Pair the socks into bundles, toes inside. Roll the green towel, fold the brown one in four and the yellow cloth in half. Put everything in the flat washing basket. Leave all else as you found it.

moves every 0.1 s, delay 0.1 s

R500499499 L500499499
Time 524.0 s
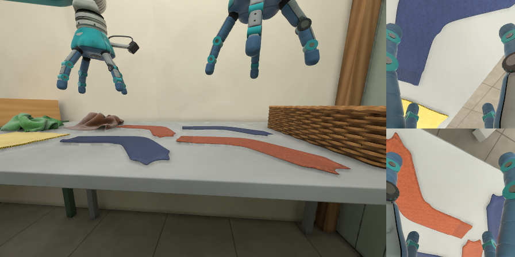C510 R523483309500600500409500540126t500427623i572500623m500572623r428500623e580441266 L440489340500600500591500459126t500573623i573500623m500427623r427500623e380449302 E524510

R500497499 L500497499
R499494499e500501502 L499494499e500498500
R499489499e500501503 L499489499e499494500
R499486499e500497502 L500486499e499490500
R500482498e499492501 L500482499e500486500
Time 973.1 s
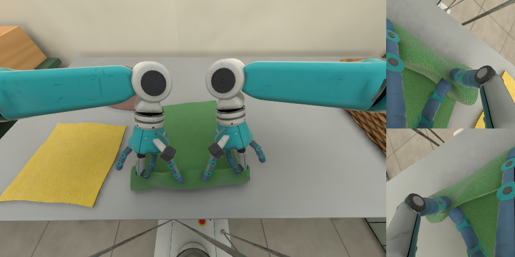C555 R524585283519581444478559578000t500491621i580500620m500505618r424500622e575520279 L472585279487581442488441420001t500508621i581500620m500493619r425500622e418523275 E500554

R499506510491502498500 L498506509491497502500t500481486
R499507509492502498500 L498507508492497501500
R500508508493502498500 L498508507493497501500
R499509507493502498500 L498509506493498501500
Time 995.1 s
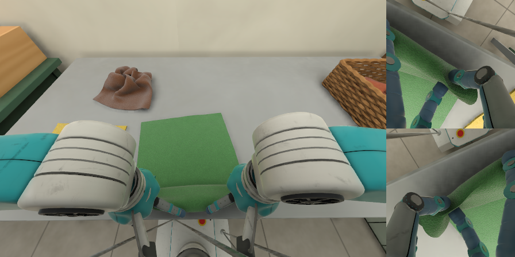C555 R525585266503600502463500593002t500491620i575500622m500505618r425500622e596531257 L473585263496600501473500404004t500506620i584500619m500489620r420500620e404532256 E500554

hold
Rt500518487m500477482
R500499500499500500500
R500497504495501498500 L500497504495499501500
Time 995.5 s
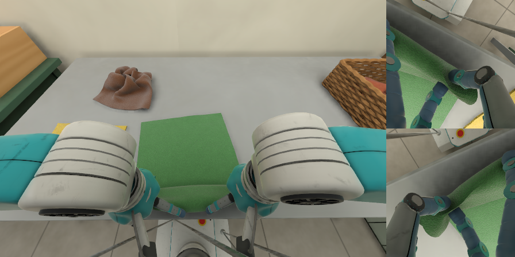C555 R525585265503600501463500593001t500491620i575500622m500506618r425500622e596531257 L473585263496600501473500404004t500506620i584500619m500489620r420500620e404532256 E500554

R499494510489501496500e490495516 L500494510489497503500
R499493514486501495500t500519487 L500493513485497504500
R499494515486502494500 L500494513485497504500
R498495513486502494500e484493519 L499495512485497504500m500527480e509492517
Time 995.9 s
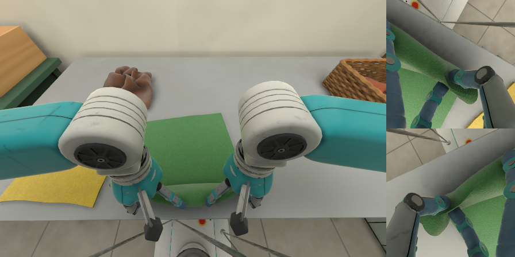C555 R525583269509599485464517592001t500491621i575500622m500505618r425500622e592530262 L473583266492598484476483404004t500506620i584500619m500489620r420500620e406531259 E500554

R498496513485501495500e485488523 L499496511485497503500e509488522
R499498514487502496500e487486524 L499498512487497503500t500482487e508490518
R498499514489502496500t500519486e488486521 L499499512489496502500e507491515
R499500513491501497500e487489516 L499500511490496502500e506490515
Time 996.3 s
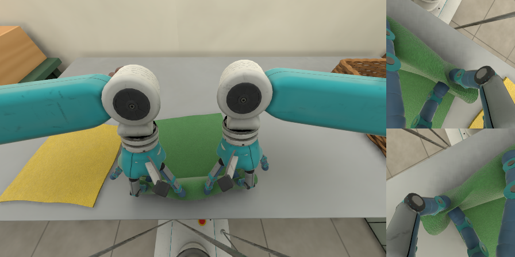C555 R524582276516592464469540587001t500491621i575500622m500505618r425500622e584524273 L473582271489592462483460410004t500507620i584500619m500490620r420500620e411526268 E500554

R499501512491501497500e486493511 L498501511491497502500e507491513
R499502512491502497500e485493511 L498502511491497502500
R499503512491502497500e484490513 L498503511490497501500
R499503511491501497500e482491511 L498504510490497501500t500481486
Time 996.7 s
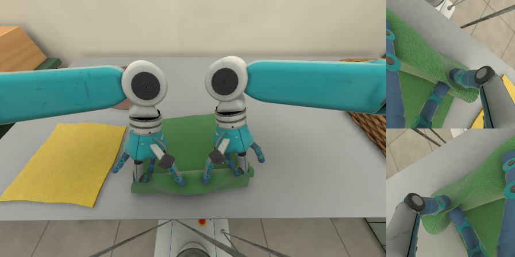C555 R523583280519586453473551582001t500491621i575500622m500505618r425500622e579521277 L472583276489586450487449415004t500507621i584500619m500490619r420500620e413523272 E500554

R498503511491501497500e480495508 L498503509491497502500
R499504511492502497500e479497505 L498504509492496502500
R499505510493502497500 L498505508492496501500
R499507509494501498500 L498507507493497501500
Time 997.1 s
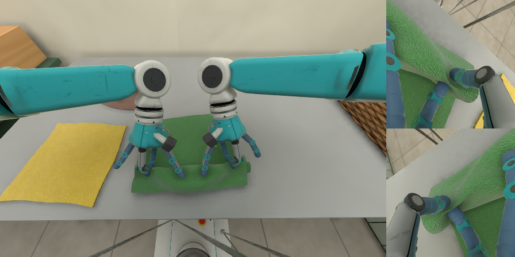C555 R523585285521578441477562575001t500490621i575500622m500505618r425500622e571519281 L472585280490578438493438422004t500508621i583500619m500491619r420500620e418523274 E500554

R499508508494501498500 L498508507494497501500
R499509508494501498500 L498509507494497501500
R499510507494502498500 L498509506494497501500
R499506504496501499500 L498506503496498500500
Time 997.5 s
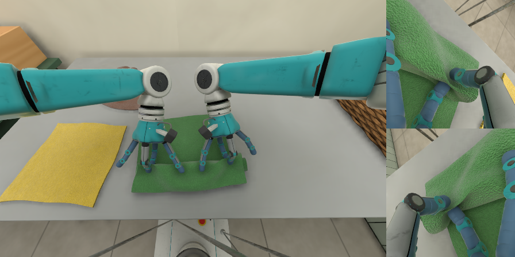C555 R522590289522570433481571568001t500490621i575500622m500505617r425500622e556517281 L471589283493570429497429430004t500508621i583500619m500491619r420500620e427522276 E500554

R500501501
R501500499500500499500 L499499499500500500500
L500499499
hold
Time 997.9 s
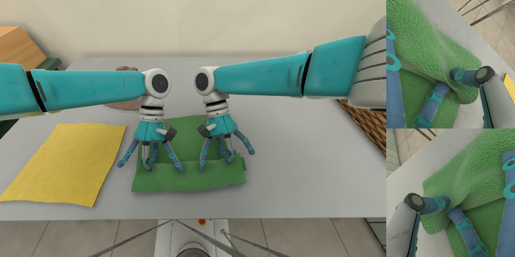C555 R522590290523569431481572567001t500490621i575500622m500505617r425500622e552516280 L471590284494569428497428431004t500508621i583500619m500491619r419500620e427522276 E500554

hold
R501498500504501502500m500478483 L499499500504499500500
R500498501509502504500t500518488m500480485 L499498501509499498500t500481487m500524483
R500498501512502506500t500515490m500484489 L500497501512498497500t500485490m500520487
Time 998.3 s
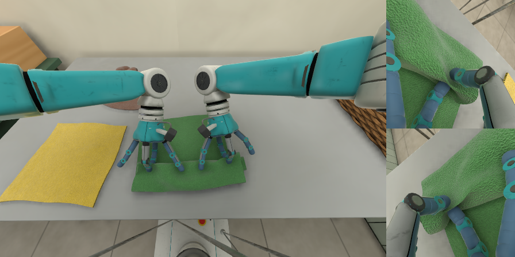C555 R522590290521572434481569570001t500490621i575500622m500505618r425500622e555516281 L471590284494572431497431428004t500508621i583500619m500491619r419500620e426522276 E500554

R500496502512502506500t500513492m500485491 L500497501513498497500t500486490i501500499m500518488
R500496501512502506500t500511494i504500498m500489494r496500499 L499496501513498497500t500489493i503500498m500515491
R500496501512502506500t500502498i512500494m500499500r487500493 L499496501512498497500t500499498i507500495m500505498r492500495
R500495500511501506500t500494501i516500490m500510504r482500488 L500495501511499497500t500507501i512500491m500495502r486500490
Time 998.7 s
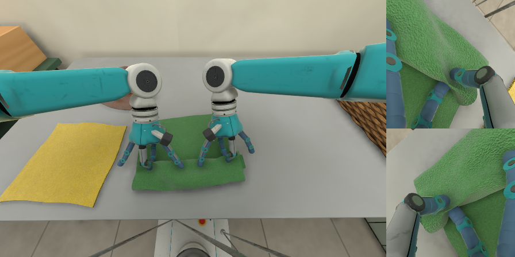C555 R521589291511586450477551583003t500489622i580500620m500506619r420500620e573519280 L471589285500585448497448415006t500509621i585500618m500490620r418500620e414523273 E500554

R500494501510500506500t500495501i513500491m500511504r485500489 L500495501511500496500t500508502m500493503r488500491
R500493501509499506500t500491502m500516504 L500494501511501496500t500511502m500489503r493500495
R500492501509499506500t500496501i505500496m500507502 L500493501511501496500t500507501m500493502r496500496
R501493501509499506500t500494500m500507500 L500492500510501496500t500506500i503500497m500494500r496500496
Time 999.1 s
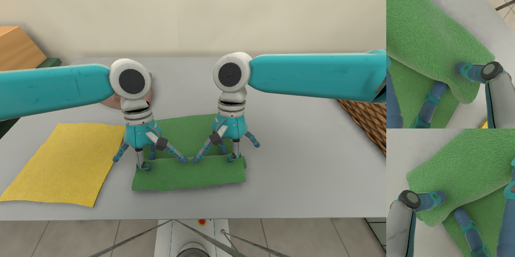C555 R521587292503593463472537589025t500481623i589500615m500519623r406500610e582519279 L471587286505593463493463407026t500520623i594500610m500481623r407500611e407523270 E500554

R501494500510499506500t500498500m500502500 L499493499510501497500t500501500i502500498m500498500
R501494498510498505500t500496500m500504500e517498497 L500494498511503497500t500502500m500497500r497500497
R501494496510497504500i503500497e515497498 L500495497512504498500t500502500i503500497m500497500
R501495494511496503500t500496500i503500497m500504500 L500495494512504499500t500503500i503500497
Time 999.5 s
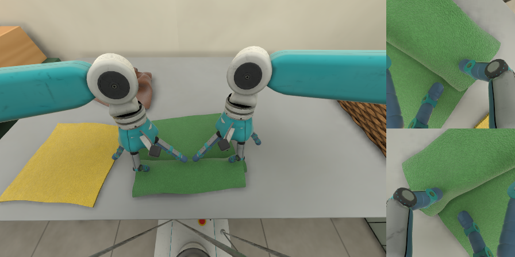C555 R522585292497597475468523592031t500478623i592500613m500522623r405500609e588519278 L471585286508597476489477403031t500522623i594500610m500478623r408500612e403523269 E500554

R501496491511496503500t500498500i505500495 L500495492512503499500m500498500
R501496489511496503500t500497500i505500496m500503500 L501496489512503499500t500502500m500498500
R501496486511497504500 L500497487512504499500t500502500m500497500
R502496484511497504500t500497500i502500498m500503500 L500497485512504499500t500502500
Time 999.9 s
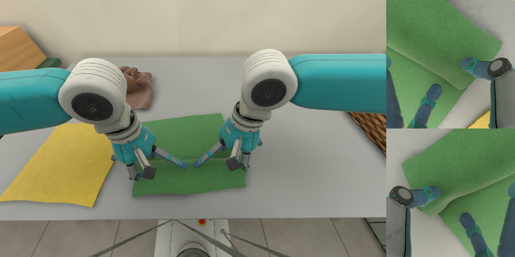C555 R522584289493599491462505592038t500474623i593500611m500525623r405500609e594519275 L471584283508599493484495401036t500525623i594500610m500475623r408500612e399523265 E500554

R502497482511496503500i502500498 L500496484512504499500t500502500m500498500e492502492
R502497481511496503500t500497500m500503500 L501497482512504499500t500502500m500498500
R502498480511496503500 L501498481511504499500
R501498486508498503500m500502500 L501498486508502499500
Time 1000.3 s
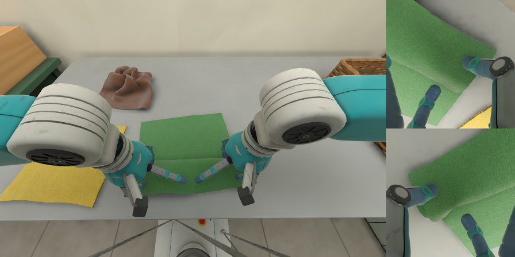C555 R523583281487599509457486589044t500471623i596500609m500529623r405500609e601521269 L471583276510599512478514404042t500528623i594500610m500473623r408500612e395525260 E500554

L500498494m500499500
R500499499500500500500
hold
R501499499500499500500t500499500m500501500
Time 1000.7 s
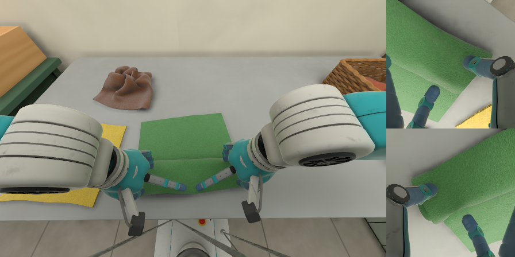C555 R523583279486598512457483588046t500471623i596500609m500530623r405500609e602521267 L471583274511598515478517404043t500528623i594500610m500472623r408500612e394526258 E500554

R505498500499494499500
R511497501499487497500t500498500m500501500
R514497502499483496500m500501500
R514497501499482496500m500502500
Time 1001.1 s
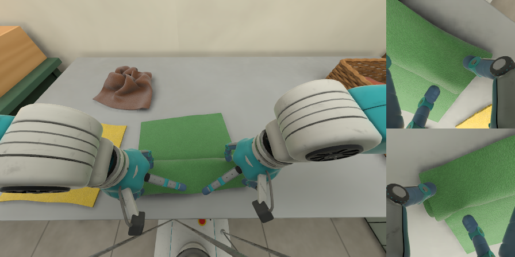C555 R526582280487599509445485582048t500469623i596500609m500531623r405500609e604519269 L471583274511598515478517404043t500528623i594500610m500472623r408500612e394526258 E500554

R514498501498483496500t500499500
R514498501498483496500t500498500m500502500
R513498502499482496500
R513498502499482496500m500502500
